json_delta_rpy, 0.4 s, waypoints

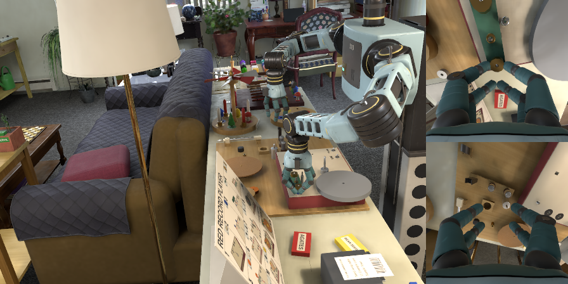R 341 -199 182, 0 0 -100, -35 94 0, 45, tips 18 -30 131, 19 31 131, -19 30 131, -19 -31 131. L 327 212 94, 0 0 -100, -97 22 0, 19, tips 19 17 131, 19 -18 131, -19 -8 128, -19 8 128. Base. Camera 513 1294 772, 5 -91 -42, -100 -2 -10

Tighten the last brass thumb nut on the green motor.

{"right": {"position": {"x": 0.0, "y": 0.3, "z": 0.0}, "thumb": {"thumb_x": 0.0, "thumb_y": 0.4, "thumb_z": 0.0}, "index": {"index_x": 0.0, "index_y": -0.4, "index_z": -0.1}, "middle": {"middle_x": 0.0, "middle_y": 0.0, "middle_z": 0.1}, "ring": {"ring_x": 0.0, "ring_y": 0.4, "ring_z": 0.4}}, "left": {"position": {"x": -10.2, "y": -0.5, "z": 1.5}, "rotation": {"roll": 0.0, "pitch": 0.1, "yaw": 29.7}, "grip": 0.25, "thumb": {"thumb_x": 0.0, "thumb_y": 3.8, "thumb_z": -0.1}, "index": {"index_x": 0.0, "index_y": -5.1, "index_z": 0.1}, "middle": {"middle_x": 0.0, "middle_y": -3.3, "middle_z": -0.4}, "ring": {"ring_x": 0.0, "ring_y": 3.3, "ring_z": 0.7}}, "base": {"forward": 0.0, "left": -0.1, "turn_left": 0.0}}
